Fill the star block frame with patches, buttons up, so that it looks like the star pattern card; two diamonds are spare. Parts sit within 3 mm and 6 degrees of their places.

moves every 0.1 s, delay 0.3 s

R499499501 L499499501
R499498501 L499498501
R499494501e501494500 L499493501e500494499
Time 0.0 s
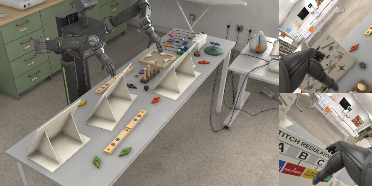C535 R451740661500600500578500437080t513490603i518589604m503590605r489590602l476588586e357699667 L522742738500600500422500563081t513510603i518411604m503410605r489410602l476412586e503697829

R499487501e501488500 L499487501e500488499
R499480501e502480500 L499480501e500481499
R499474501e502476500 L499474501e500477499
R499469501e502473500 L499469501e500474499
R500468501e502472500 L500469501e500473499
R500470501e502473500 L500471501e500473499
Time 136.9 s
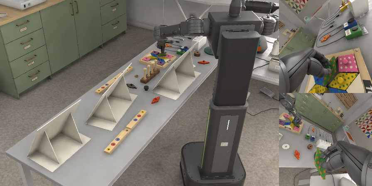C535 R656725801500600500454500589009t513527605i520549605m506548605r491535551l482534546e739682753 L543795832500600500501500400008t513472605i521453606m505450606r491466551l482466547e534715743

L501500499501501501500
L503502498503503503500i499503499m500504498
L504504498503504503500
L504505498
L502505498
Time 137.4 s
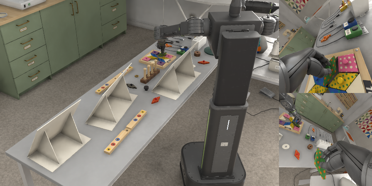C535 R656725801500600500454500589009t513527605i520549605m506548605r491535551l482534546e739682753 L544795832500600500500500400008t513472605i521453606m505450606r491466551l482466547e534715743

L501506498
L501506499
L501506499e506502505
L501506499e506502505
L501504498e505501504
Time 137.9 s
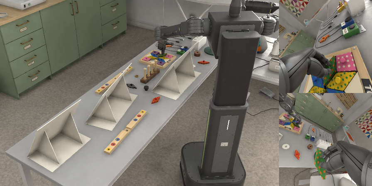C535 R656725801500600500454500589009t513527605i520549605m506548605r491535551l482534546e739682753 L544798832497600503497503400008t513472605i520453606m506450605r491466551l482466547e535717743

hold
L500500498
hold
hold
Lt501495498
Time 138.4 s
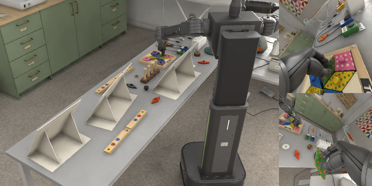C535 R656725801500600500454500589009t513527605i520549605m506548605r491535551l482534546e739682753 L544800832497600503497503400008t512472605i520453606m506450605r491466551l482466547e536717744

Lt501498499i500501499m500502499
Lt500501500i500499500m500499500
hold
Lt500502500i500498500m500498500
Lt500502500i500497500m500498500
Lt500504500i500496500m500496500
Lt500503500i500494500m500496500r500500502l500500501
Lm500498500l500501502
Lt500500499
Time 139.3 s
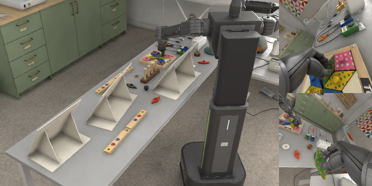C535 R656725801500600500454500589009t513527605i520549605m506548605r491535551l482534546e739682753 L544800832497600503497503400012t513474605i520451605m506448606r491466551l482466547e536717744

Lt500499500r500500502l501501502
L501490498499501499500
L501477498498501498500t500501500i500499500m500499500r500500502
L504463489498503497500t500504500i500496500m500496500
L509454474498507498500
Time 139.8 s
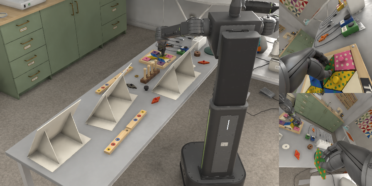C535 R656725801500600500454500589009t513527605i520549605m506548605r491535551l482534546e739682753 L544800832497600503497503400019t513476604i520445605m506445606r491466554l482468549e536717744

L514453458499510499500
L518458446499511500500
L521465440499511499500t500501500
L522470437499511499500
L523473436499512499500
